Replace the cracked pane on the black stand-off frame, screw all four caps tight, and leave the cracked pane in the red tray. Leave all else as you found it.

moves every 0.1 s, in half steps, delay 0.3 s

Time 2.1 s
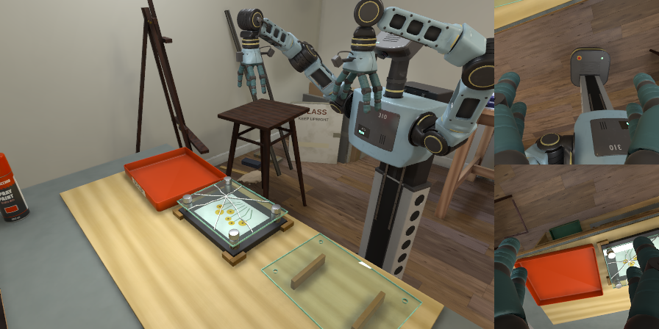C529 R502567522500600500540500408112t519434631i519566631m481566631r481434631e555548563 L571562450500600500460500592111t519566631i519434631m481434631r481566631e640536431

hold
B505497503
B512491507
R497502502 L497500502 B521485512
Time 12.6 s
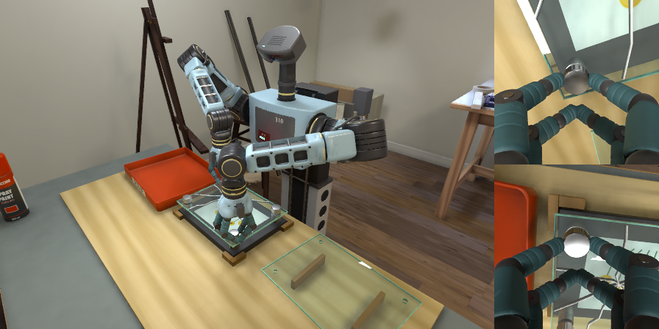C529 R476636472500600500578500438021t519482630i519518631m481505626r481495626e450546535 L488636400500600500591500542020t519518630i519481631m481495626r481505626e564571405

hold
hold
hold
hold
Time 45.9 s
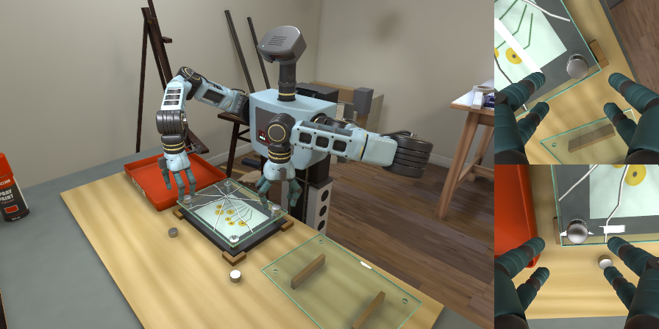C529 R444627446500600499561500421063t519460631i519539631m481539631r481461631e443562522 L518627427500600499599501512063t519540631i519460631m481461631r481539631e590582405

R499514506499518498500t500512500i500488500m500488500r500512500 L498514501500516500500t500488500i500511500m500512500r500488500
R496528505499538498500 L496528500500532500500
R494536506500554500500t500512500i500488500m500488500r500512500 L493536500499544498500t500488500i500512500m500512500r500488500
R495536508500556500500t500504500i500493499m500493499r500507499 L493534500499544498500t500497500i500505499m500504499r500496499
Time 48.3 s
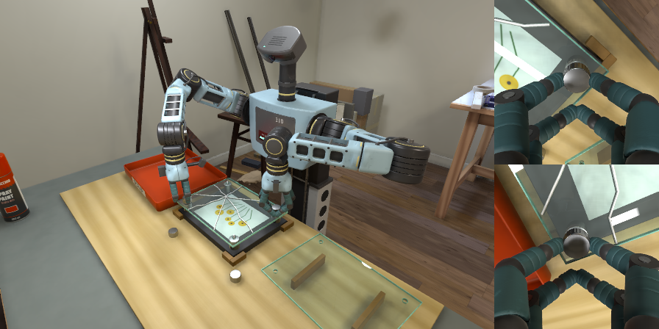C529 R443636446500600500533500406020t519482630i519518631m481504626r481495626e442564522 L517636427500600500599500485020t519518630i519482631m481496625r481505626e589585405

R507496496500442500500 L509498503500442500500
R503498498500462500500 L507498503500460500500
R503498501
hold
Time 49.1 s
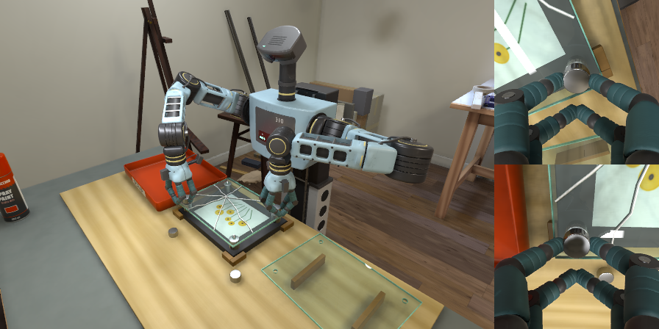C529 R444636445500600500569500427020t519482630i519518631m481504626r481495626e442566520 L518636427500600500597500526020t518518630i519482631m481496626r481505626e592585405

R501496502
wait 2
R506496501500470500500t500531484i500456469m500472479r500528479 L505498504500470500500t501470484i499544469m500528479r500472479
R509496499500438500500t500528487i500460475m500476484r500524484 L509498506500438500500t501473487i499539475m500523484r500477484
R514496496500400500500t500525489i500463478m500479487r500521487 L515498512500400500500t501476489i499536479m500520487r500480487
R519496497500374500500t500523490i500466481m500482489r500518489 L515498516500374500500t500478491i499533482m500518490r500482490e509498503
R522496500500358500500t500522491i500468483m500483490r500517490 L516498521500356500500t500479492i499532484m500516491r500484491e508492505
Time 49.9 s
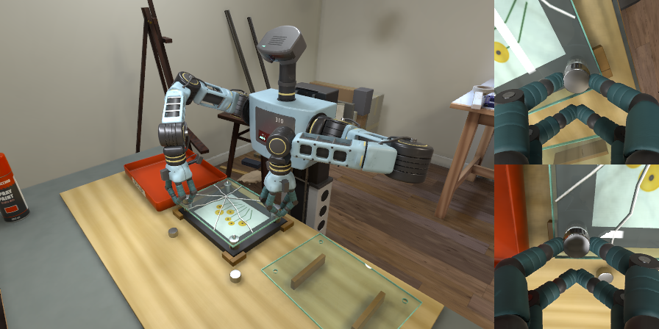C529 R444636445500600500571500430021t519482630i519518631m481504626r481495626e442567520 L519636427500600500596500530020t518518630i519482631m481496626r481505626e592586405

R524496504500350500500t500521491i500469484m500485491r500515491 L514498525500350500500t500480492i499530485m500515492r500485492
R524496508500348500500t500520492i500470485m500486492r500514492 L509498528500346500500t500480492i499529485m500514492r500486492
R523496514500346500500 L504498528500346500500t500481493i499528487r500487493
R521496517500346500500t500520493i500471486m500487493r500513493e490512507 L499498527500346500500i499528487m500513493
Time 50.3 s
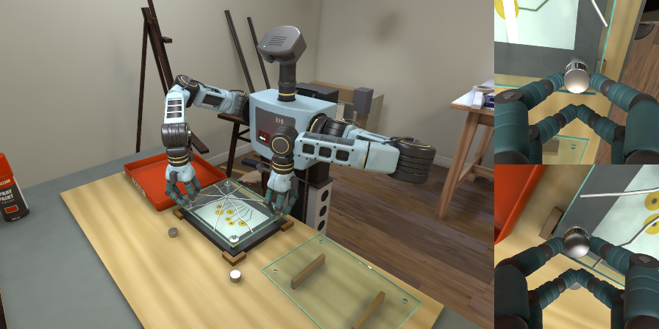C529 R447636443500600500599500484021t519481631i519518631m481505626r481495626e441569520 L521636429500600500560500580021t519519630i519482631m481495626r481506626e594586406

R517496522500346500500t500519493e488510510 L493498526501346502500t500482493i499527487
R512496526500346500500i500472486 L487498525501344502500i499527487m500512493r500488493
R507496526500346500500m500488493 L484498523500344500500i499527487e471478495
R503496527500346500500i500472487r500512494 L480498517500344500500i499527488r500488494e473474496
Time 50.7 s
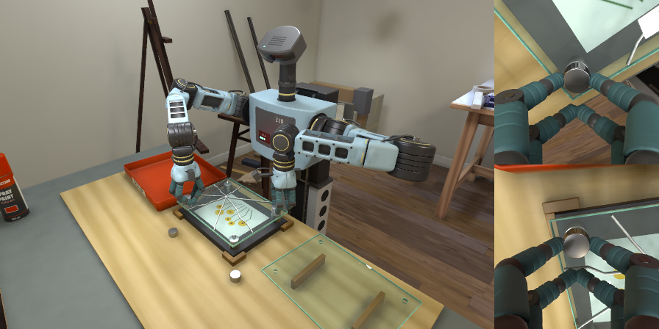C529 R450636444500600500577500564021t519481631i519519631m481505627r481494627e439572520 L522636432500600500480501598021t519519630i519481631m481495626r481506626e593585406

R499496527500346500500 L477498512500346500500i499527488m500512494
R493496526500346500500 L477498508500346500500i499527488
R487496525500346500500 L478498502500346500500i498527488
R483496521500346500500 L477498498498346501500i498527487e477484498
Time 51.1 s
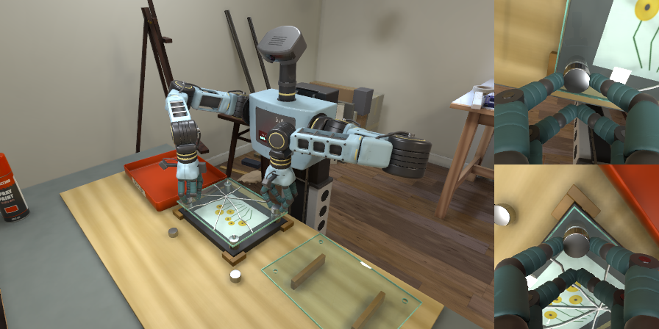C529 R452636448500600500501500600022t519481631i519519631m481505627r481494627e436574523 L519636436500600500412500548021t518519630i519481631m481495626r481506626e589582405

R480496517500346500500 L478498493498344501500t500483494i498527488e483484499
R477496512500346500500 L482498488498344501500i498527488e488486500
R477496508500346500500 L486498485500344500500i498527488e494488502
R478496502498346501500 L491498482500346500500i498527487e501490502
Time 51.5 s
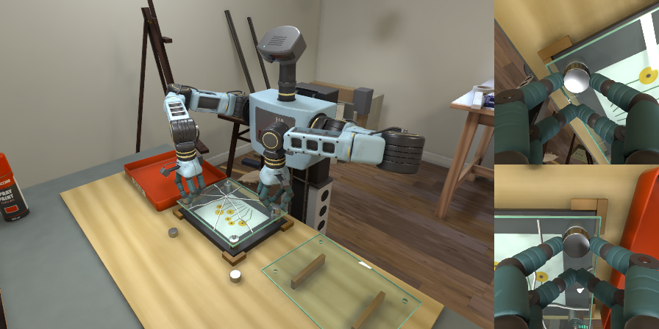C529 R450636451500600500425500566022t519481631i519519631m481505627r481494627e433577526 L516636436500600500406501465021t518519630i519481631m481495627r481506627e585579405

R477496498498344501500 L494498480500346500500i498527487
R478496493500344500500 L500498478498346501500t501482493i498527487
R482496488500346500500e504510488 L506498480498346501500i498527487
R486496485500346500500e506510484 L511498481498346501500i498527488
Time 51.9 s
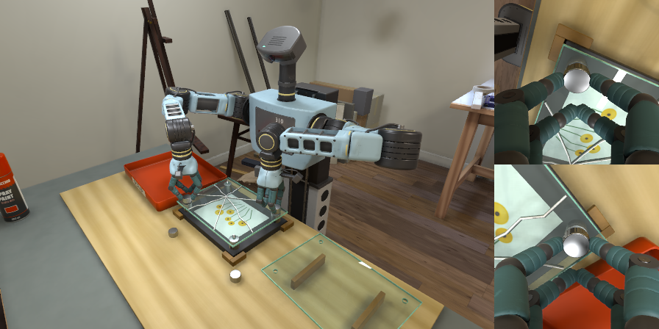C529 R447636453500600501401500486022t519481631i519519631m481505627r481494627e432580528 L513636433500600500466500406021t518519631i519481631m481495627r481506627e584577405

R490496485499354498500e508506483 L514498484500354500500i498527487
R495496489499392498500e506508484 L512498490500394500500t500482493i498527487
L508498497500438500500i498527488
Li498527487
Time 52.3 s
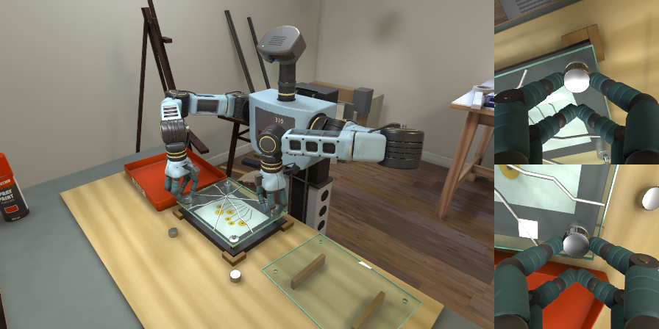C529 R443636450500600501446500416022t519481631i519519631m481505627r481494627e432582526 L513636429500600500549500413021t519519631i519481631m481495627r481506627e586577405

Li498527487
Li498527487
Li498527488
Li498527488
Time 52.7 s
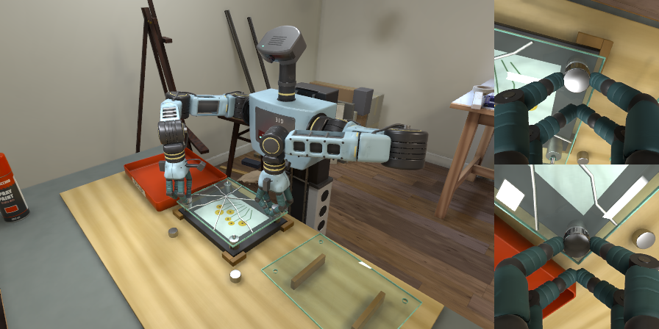C529 R443636448500600500489500401022t519481631i519519631m481505627r481494627e432583525 L515636428500600500583500444021t519519631i519481631m481495627r481506627e588577406

Li498527487
Li498527487
Li498527487
Rt499518493i501472486 Li498527488
Ri501471486 Li498527488
Ri501471486 Li498527487
Ri501471486 Li498527487
Ri501471486 Li498527487
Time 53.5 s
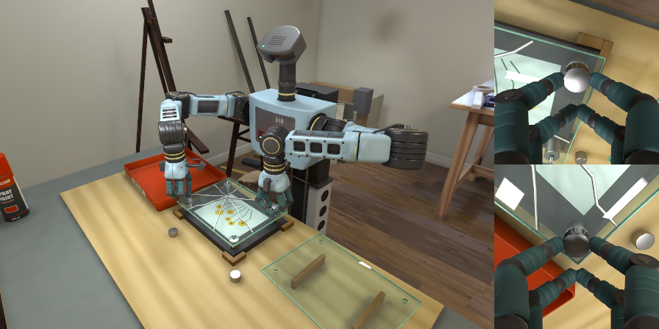C529 R443636448500600500490500401022t519481631i519519631m481505627r481494627e432583525 L515636428500600500583500445021t519519631i519481631m481495627r481506627e588577406

Ri501471486 Li498527488
Rt500509497i501485494m500494497r500506497 L500498504500502500500t500491497i499514495m500506497r500494497
R502496506498502501500t501500500i500500499m500501500r500501500 Lt500501500i500500499m500499500r500499500
R500496507498512501500t500498500i500502500m500502500r500498500 L500498504500512500500t500502500i500498500m500498500r500502500
R501496509498528501500t500496500i500504500m500504500r500496500 L497498507498528501500t500504500i500496500m500496500r500504500
R503496512500560500500t500492500i500506500m500512502r500488502 L494500509497560499500t500507500i500494500m500488502r500512502
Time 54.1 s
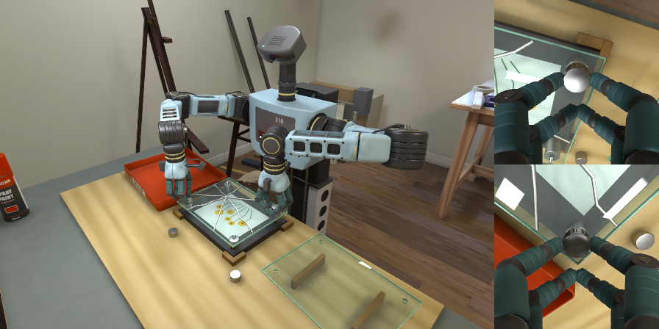C529 R443636448500600500490500401022t518481631i519520631m481506627r481494627e432583525 L515636428500600500583500444022t519519631i519481631m481495627r481506627e588577406

R508498519500598500500t500494500i500506500m500514503r500486503 L491500515499598498500t500507500i500493500m500486503r500514503e481494496
R511500521500628500500t500497500i500503500m500514503r500487503 L490500521499630498500t500502500i500497500m500486503r500513503e479492497
R514500522500644500500i500500499r500491502 L492498524500646500500m500490502r500509502e482494498
R519498519499652498500t500501500m500506501r500494501 L496498527500654500500r500506501e484496498
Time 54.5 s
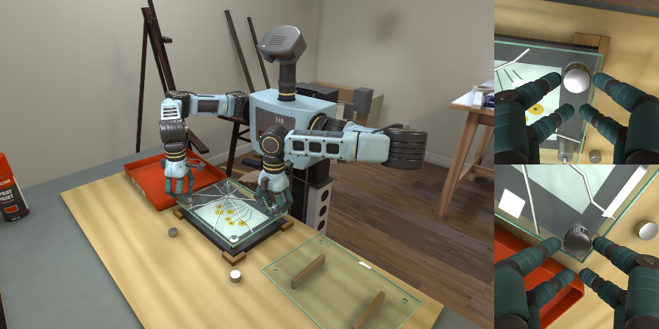C529 R443635450499600500470500405034t519475631i519525632m481513628r481487628e432583526 L514636428500600499570500429033t519525631i519476631m481487628r481513628e587577406

R523498514499654498500i500499500r500496501 L501498528500656500500
R524498508500656500500 L507500526500658500500
R525498503500656500500e508480495 L512498526500658500500
R525500498500656500500e511478491 L516500521500658500500
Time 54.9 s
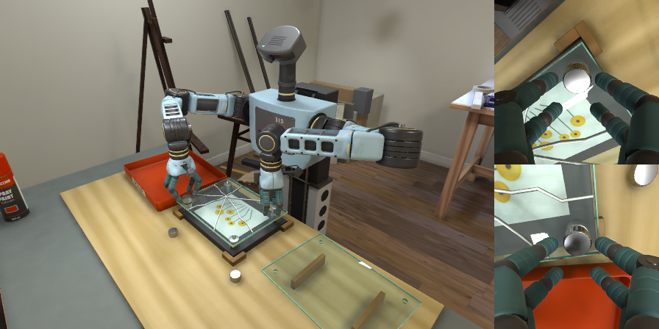C529 R445635452500600500411500455036t519474631i519526631m481524630r481476631e431581528 L513636432500600500497500400036t519526631i519474631m481476630r481524630e584576405

R524500494498656501500e513478487 L521498517499658498500
R520500490498656501500e515482483 L523500514499656498500m500499501
R516498485500656500500e517484479 L524498508500656500500
R511498481500656500500e519484478 L525500503500656500500m500499500
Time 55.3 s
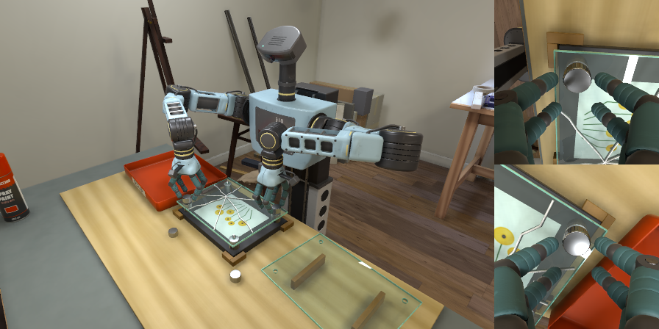C529 R449635452500600500408500539036t519474631i519526631m481525631r481475631e432578528 L514636435500600500421500438036t519526631i519474631m481475631r481525631e584578405

R507498478499656498500e519484478 L526498495500658500500
R503498479498656501500 L523500492499658498500
R499498479498656501500 L520498487499658498500
R492498481498656501500 L516498485499658498500e522514505
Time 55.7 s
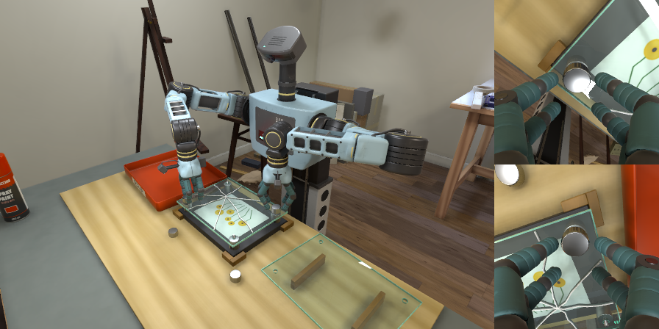C529 R452635450500600500470500595036t519474631i519526631m481525631r481475631e435575525 L518636436500600500402500521036t519526631i519474631m481474631r481525631e587580405

R486498483498656501500 L511498481500658500500e520512506
R482500488500656500500 L506498480500658500500e515506505
R479498490500656500500 L500500478500658500500
R478498495498656501500 L496500479499656498500
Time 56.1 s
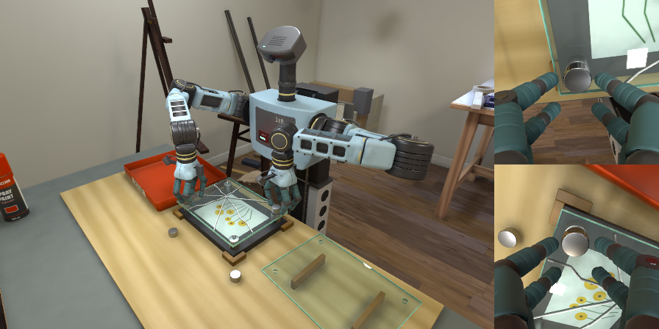C529 R451635446499600500554500584036t519474631i519526631m481525631r481475631e438573522 L521636434500600500454500589036t519526631i519474631m481474631r481525631e592584406

R476498499498656501500 L491500479499658498500
R476498506497656499500 L487498484499658498500
R476498511497656499500 L482498488500658500500
R479500516500656500500e509476506 L478498493500658500500e480494494
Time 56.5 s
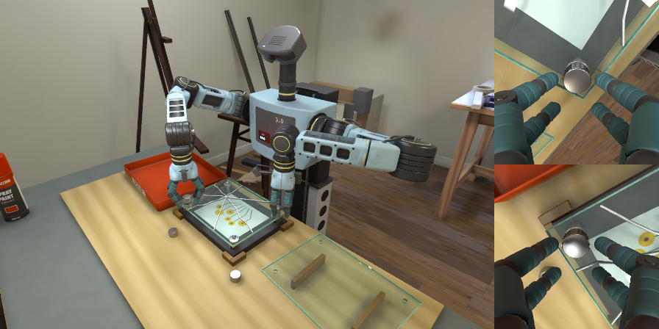C529 R448635444499600500599501513036t519474631i519526631m481525631r481475631e440570520 L522636430500600500539500592036t519526631i519474631m481474631r481525631e594585406

R481498519500656500500e510472508 L476498496500658500500e476490496
R488498518500630500500e510476508 L480498499500630500500
R493498514500584500500 L487500501498584501500
hold
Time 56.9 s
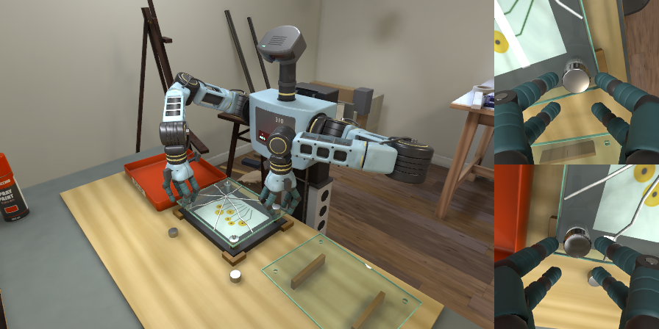C529 R444635445499600500574500433036t519474631i519526631m481525631r481475631e441567521 L519636427500600500596500529036t519526631i519474631m481474631r481525631e592586405

hold
hold
hold
hold
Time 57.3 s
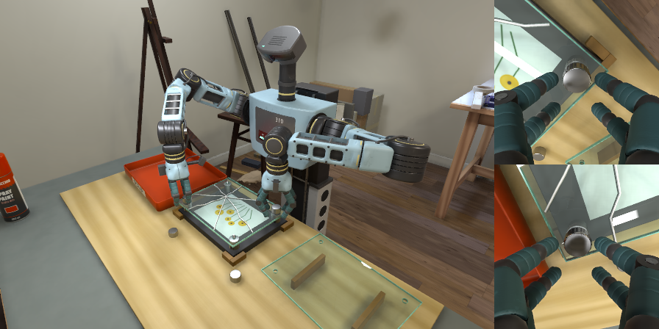C529 R443635447500600500536500407036t519474631i519526631m481525631r481475631e442564522 L516636427500600500598500483036t519526631i519474631m481474631r481525631e589585405

hold
hold
R501500502
R501502502
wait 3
R499500503t500506500i500493500m500495501r500505500 L499498503502500499500t500495500i500507499m500505500r500495500
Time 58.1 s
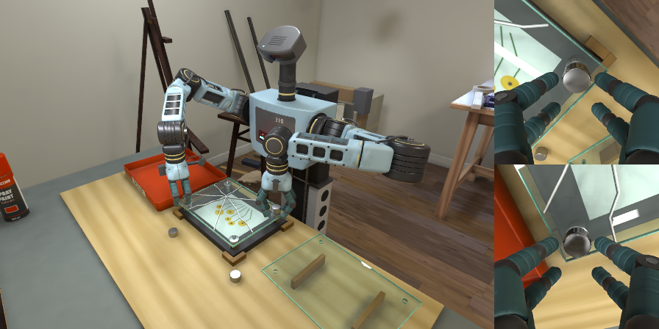C529 R443635446500600500535500406036t519474631i519526631m481525631r481475631e442564522 L516636427500600500598500482036t519526631i519474631m481474631r481525631e589584405

R499500503497498499500t500510500i500489500m500490501 Lt500498500i500503499m500502500r500499500
Rt500505500i500494500m500494501r500505500 L501496502502498499500t500494499i500511497m500511498r500490498
R501498502497496499500t500503500i500499500m500495500r500505500 L502498503500496500500t500496500i500504500m500504500r500496500
R501498502500494500500t500500499m500497499r500505500 L502498503500494500500i500500501m500504501r500497501
R500500500500488500500t500502499i500496499r500501500 L504498502500488500500t500502501i500498501m500503501r500498501
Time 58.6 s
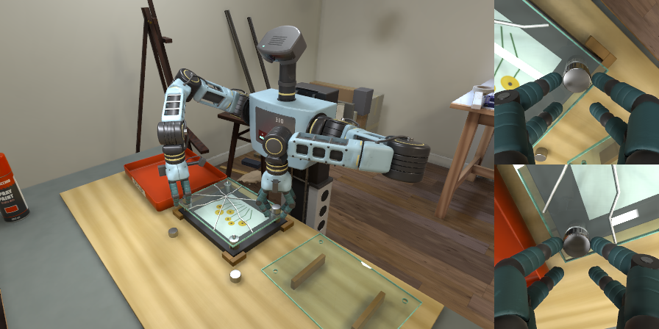C529 R443636446500600500535500406025t519480632i519521632m481520631r481478631e442564522 L516636427500600500598500482029t519523631i519478631m481477631r481523630e589584405

R503500498500470500500t500508497i500486496m500489496r500509497 L507498503500470500500m500504501r500497501
R504500495500446500500t500515495i500477491m500481492r500518492 L509498503500446500500t500495499i500509498m500507498r500494498
R509498492500410500500t500519493i500472487m500476488r500523489 L515500505499410498500t500487496i500519494m500515494r500485494
R514498489500380500500m500483491r500517491 L519500507499380498500t500481492i500528488m500523488r500477488
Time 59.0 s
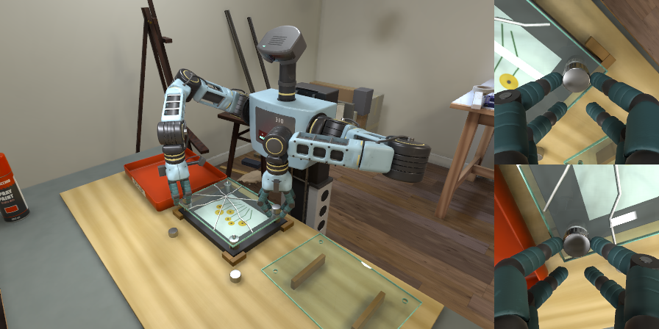C529 R443636446500600500540500408025t519480631i519521632m481516631r481482631e442564522 L517636427500600501599500487027t519521631i519478631m481482631r481518631e590585405

R520498490500360500500r500513494 L521498510500360500500t500483493m500519490r500481490
R522498493498352501500i500472487 L520498516498352501500t500483493i500527488m500513493r500487493e516498506
R525498498498348501500 L517498520500348500500e509494506
R525498503498348501500 L514498522500346500500
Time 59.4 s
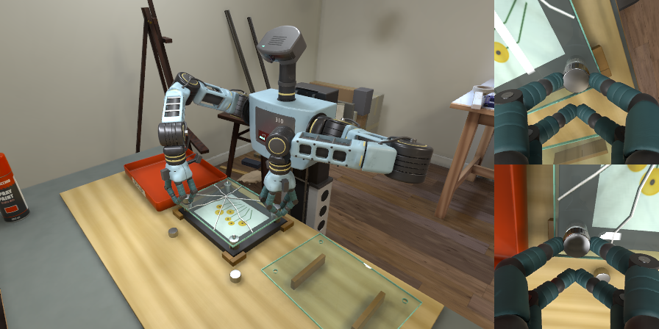C529 R444636444500600500579500439022t519481631i519519631m481504626r481493627e441567520 L519636427500600500593499536021t519518630i519481631m481495627r481506626e591585405

R524498508500348500500 L509498525500346500500
R522498512501348502500 L505498526500344500500
R521498517501346502500e490512507 L499498527500344500500
R517498522500346500500e487510513 L493498526500346500500e481482496
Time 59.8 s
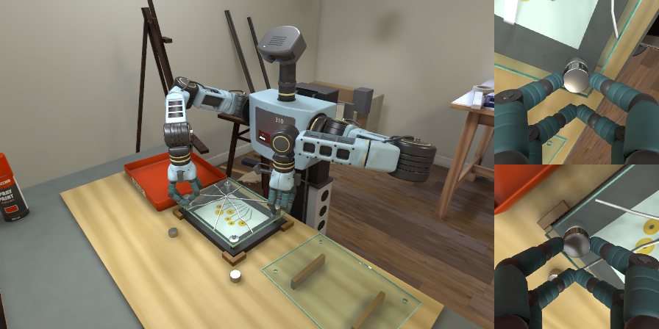C529 R448636443500600499598500518021t519481631i519519631m481504626r481493627e440570520 L522636430500600500535500594021t519518630i519481631m481495627r481506626e594585406

R514498525500346500500 L489498524500346500500e476478496
R507498526500346500500 L485498521500346500500e473480496
R503498527498346501500 L482498516500344500500e473480496
R499498527500348500500 L480498513500344500500e472478497
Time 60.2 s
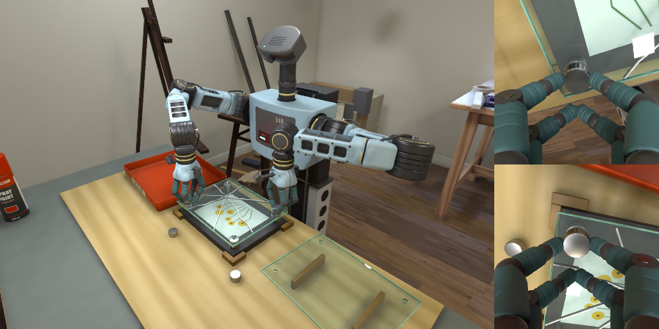C529 R451636446500600500550500586021t519481631i519519631m481504626r481493627e438573521 L521636434500600500452500588021t519519630i519481631m481495627r481506626e592584406

R493498526500348500500 L478498507500344500500
R487498525500346500500 L478498502500346500500
R483498521498346501500 L477498498500346500500
R480498517498346501500 L478498493500346500500e478486500
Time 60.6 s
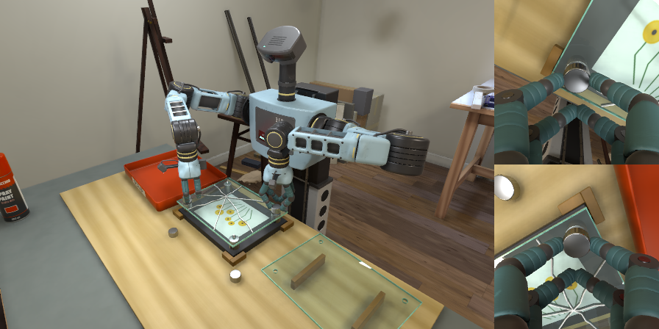C529 R452636449500600499468500595021t519481631i519519631m481504626r481493627e435575524 L518636436500600500402500520021t519519630i519481631m481495627r481506626e588581405

R477498512499346503500 L482498488500344500500e487484501
R476498506501346502500 L486498485498344501500e492484503
R477498501501348502500 L491498482498346501500e495490503
R476498496500348500500 L494498480499346498500e501492502
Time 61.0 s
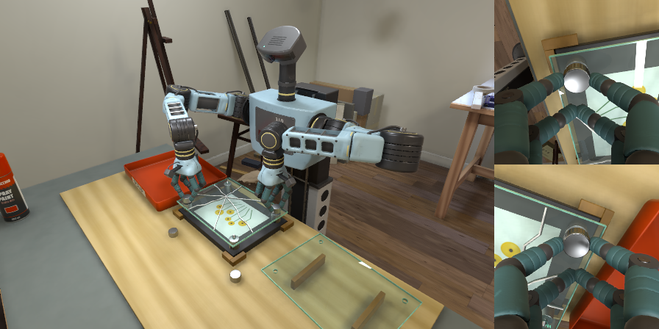C529 R449636452500600499407500538021t519481631i519519631m481504626r481493627e432578527 L514635435500600501420501439021t519519630i519481631m481495627r481506626e585578405

R478498493500346500500 L500498478500346500500e507496503
R482498488500346500500 L505498478500346500500e508498505
R485498484498346501500 L509498480500346500500e515500505
R491498482498354501500 L514498484500352500500
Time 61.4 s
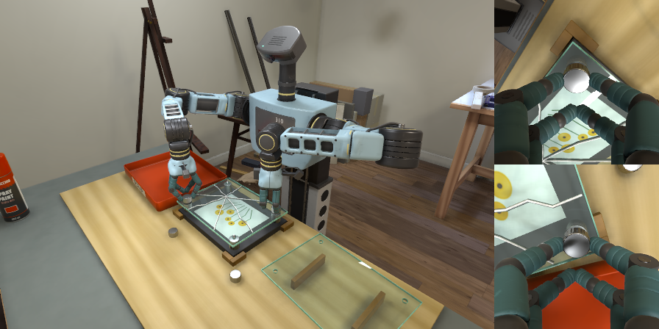C529 R445636452500600500411500455021t519481631i519519631m481504626r481493627e431581528 L513635432500600500494500400021t519519630i519481631m481495627r481506626e584576405

R494498487498394501500 L512498490500392500500
R498498494500440500500
hold
L501498502499492498500
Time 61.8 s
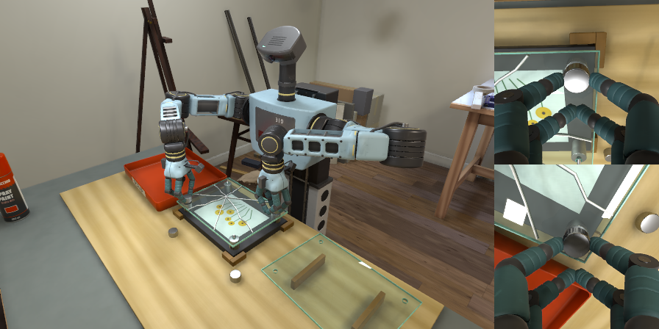C529 R443636449500600499473499404021t519481631i519519631m481504626r481493627e432583526 L514635428500600501570501429021t519519630i519481631m481495627r481506626e587577406

hold
hold
hold
R500498504500502500500t500509497i500485495m500494497r500506497 L499498503498502501500t500491497i500514495m500506497r500494497
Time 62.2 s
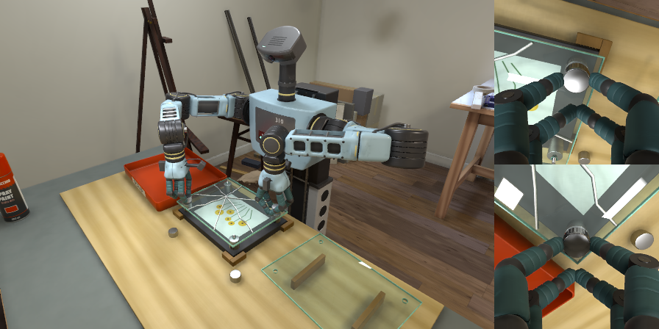C529 R443636448500600500490500400021t519481631i519519631m481504626r481493627e432584525 L515635428500600500582500442021t519518630i519481631m481495627r481506626e588577406

R500498504500506500500t500501500i500501500m500501500r500501500 L500498504498506501500t499500500i500501500m500501500r500501500
R502498506500520500500t500498500i500502500m500502500r500498500 L499500506498520501500t500502500i500498500m500498500r500502500
R501498509500540500500t500496500i500504500m500504500r500496500 L495500508500542500500t500504500i500496500m500496500r500504500
R504500514500578500500t500492500i500506500m500512502r500488502 L492500513500580500500t500507500i500494500m500487502r500510502
R508500519500612500500t500492500i500506499m500515503r500487502e496486512 L490498518500614500500t500507500i500494500m500485503r500513503e482492498
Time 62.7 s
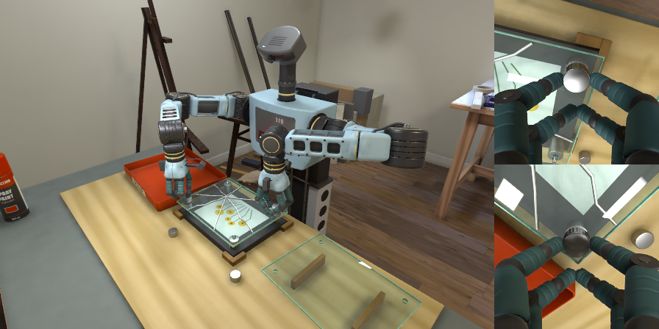C529 R443635449500600500488500401024t519480631i519521632m481506627r481492628e432584525 L515635428500600500581500441024t519520631i519480631m481494627r481507627e588577406

R514500522500636500500t500497500i500503499m500514503r500487503 L492498524500638500500t500503500i500497500m500486503r500513503
R519498521500648500500t500501500m500510502 L494498528498650501500m500491503r500510503
R521498517500652500500i500499500m500506502r500494502 L499500527500654500500m500494502
R522498512500654500500m500504501r500497501 L505500526499656498500
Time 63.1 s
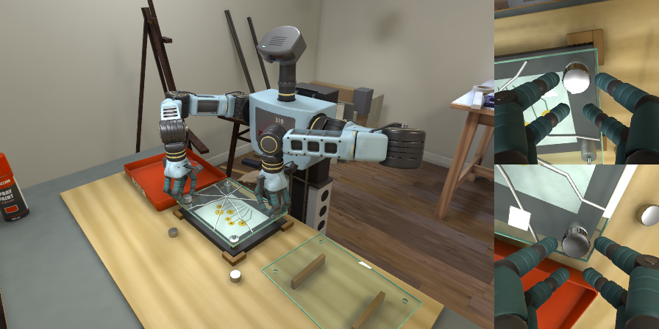C529 R443636450500600500447500415038t519472631i519526631m481517629r481482629e432583526 L513635429500600500546500411036t519527631i519474631m481482629r481517629e586577406

R523498506500654500500 L511500524499656498500m500498500r500502501e496504498
R524498501500654500500r500499500e508480495 L514498522500656500500e504504500
R524500496500654500500m500501500e512478490 L519498519500656500500r500501500e510508501
R523498492498654501500 L523498516500656500500e514512500
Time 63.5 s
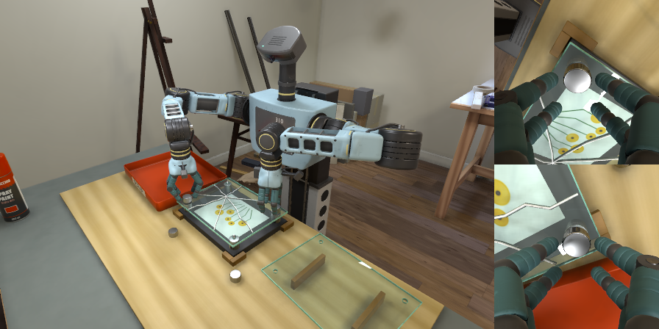C529 R446635453500600500401500484036t519474631i519526631m481524631r481475631e431581528 L513635433500600500463500407036t519526631i519474631m481475631r481524631e584577405

R520498487498654501500 L524500511500656500500e519516500
R515498483498654501500 L525500505500656500500e523516502
R511500481499654498500 L525500498500656500500
R506500480499654498500 L524498494499656498500
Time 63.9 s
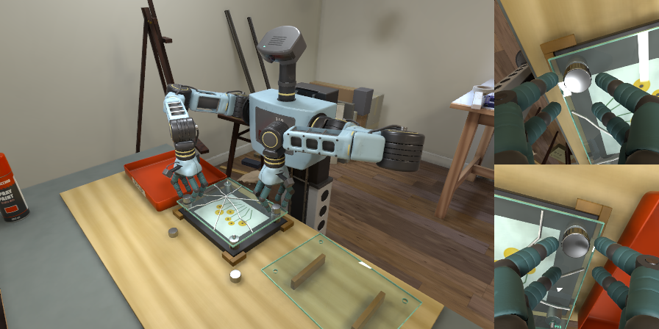C529 R450635452499600500423500564035t519474631i519526631m481525631r481475631e433577527 L516635436500600500405500468036t519526631i519474631m481475631r481525631e585578405

R500498478500654500500 L521498489499656498500
R496498479500652500500 L517500486499656498500
R491498482498652501500 L514500484500656500500e522514505
R487498484498652501500 L510500482500656500500
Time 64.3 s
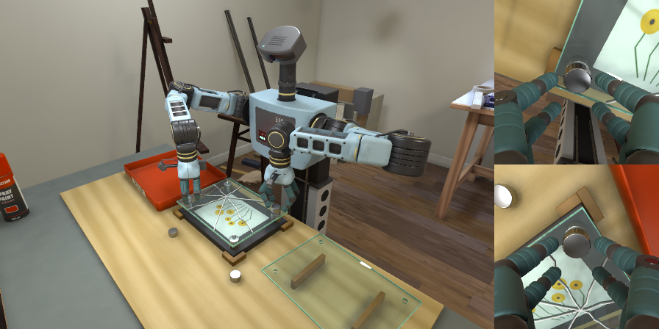C529 R452636448500600500498500600035t519474631i519526631m481525631r481474631e436574524 L520635435500600500415500552036t519526631i519474631m481475631r481525631e589581405

R482498488498654501500 L503498479500658500500
R480500491500654500500 L499498479500658500500
R476500496500654500500e515484493 L493498478500656500500
R477498501500654500500 L488498482497656499500
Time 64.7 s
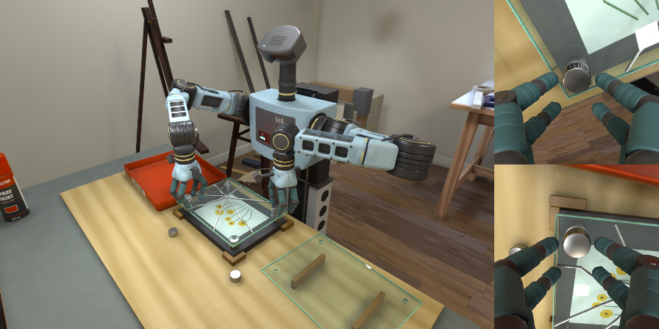C529 R450635445500600500574500567035t519474631i519526631m481525631r481474631e439572521 L522636432500600500485500599036t519526631i519474631m481475631r481525631e593584406

R476498506498654501500 L483498485498656501500e486494497
R478498510498654501500 L481498489497656499500
R479498516498652501500 L478498495499656498500
R481498519500644500500 L477500498499648498500
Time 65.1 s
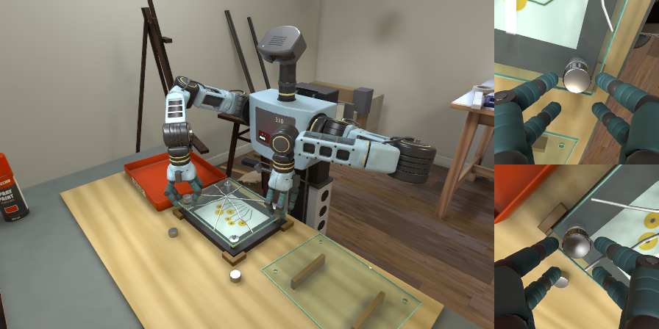C529 R447636443500600500599500488035t519474631i519526631m481525631r481474631e441570519 L521635428500600500566500575036t519526631i519474631m481475631r481525631e594586406

R489498516499606498500 L484500501500608500500
L491500501500562500500
R500498507500526500500
hold
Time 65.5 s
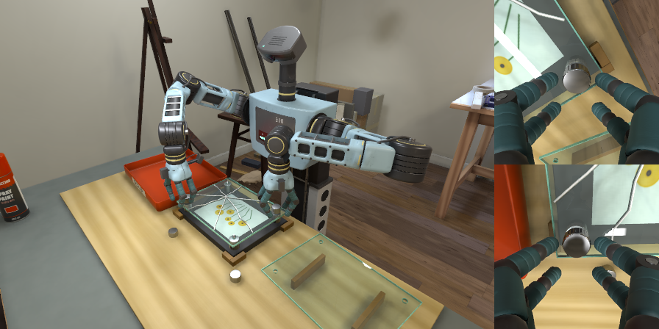C529 R443635445499600500558500419035t519474631i519526631m481525631r481474631e442566521 L517635427500600500600500501036t519526631i519474631m481475631r481525631e590585405

hold
R499500503
hold
Rt500510500i500490500m500490500r500505500 L500498504t500489501i500511500m500510500r500490500
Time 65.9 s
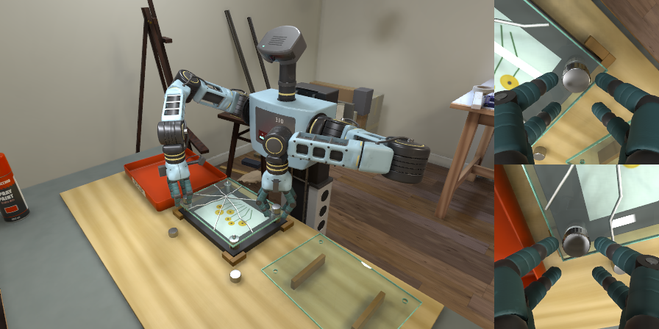C529 R443635446500600500543500410035t519474631i519526631m481525631r481474631e442565522 L517636427500600500599500483036t519526631i519474631m481475631r481525631e589585404

R499500503500498500500 Lt500498500i500505499m500504499r500495499
Rt500505500i500495500m500495500r500505500 L500498504500498500500t500493498i500514496m500513496r500486496
R499500503497496499500t500499500i500500499m500496500r500505500 Lt500499500i500501500m500505500r500495500
R501500502497494499500r500505500 L502498503500494500500t500501500i500499500m500503501
R501500502500492500500t500503499i500497499m500499500r500501500 L502498503500492500500t500501500i500501500m500497501r500503501
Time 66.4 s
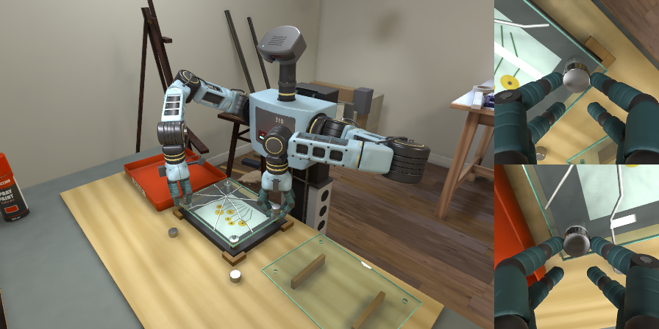C529 R443635446500600500543500410024t519480632i519521632m481518631r481478631e442565521 L517636427500600500599500483026t519521631i519479631m481480631r481520631e589585405

R503500501500480500500t500510497i500487496m500490496r500509496 L504498502500480500500t500494498i500512496m500507497r500493497
R503500498500460500500t500516494i500478492m500482492r500518492 L507498503500460500500t500487496i500522492m500517492r500483492
R507498493500430500500t500519492i500472488m500477488r500523489 L512498504500428500500t500484494i500526489m500522490r500478489e512496504
R513498491500396500500m500484492r500517492 L518498505501394502500i500524489m500516492r500484492e519498507
